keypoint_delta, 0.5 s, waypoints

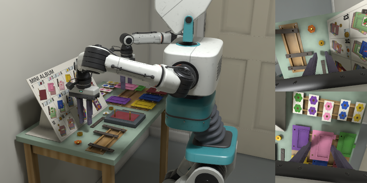R -59 670 1834, -1 100 1, 40 0 92, 77. L -229 685 1400, 0 100 0, -91 0 41, 30. Base. Camera 728, 0 36 93, 100 0 0

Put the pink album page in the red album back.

R500480340503501504499500496 L500500500 B500500500
